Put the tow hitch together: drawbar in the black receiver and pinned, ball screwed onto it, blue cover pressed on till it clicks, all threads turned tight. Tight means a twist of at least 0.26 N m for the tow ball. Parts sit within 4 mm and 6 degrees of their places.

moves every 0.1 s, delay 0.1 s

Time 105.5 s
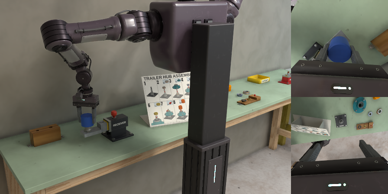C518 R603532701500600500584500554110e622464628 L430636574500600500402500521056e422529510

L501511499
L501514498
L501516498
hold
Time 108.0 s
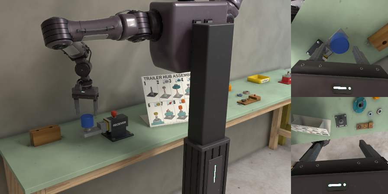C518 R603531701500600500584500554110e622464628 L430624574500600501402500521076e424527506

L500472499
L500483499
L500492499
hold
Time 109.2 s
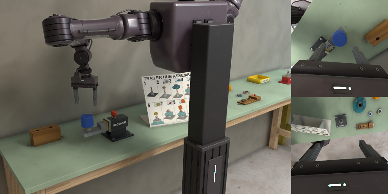C518 R603531701500600500584500554110e622464628 L430614574500600500402500521076e426525503

done
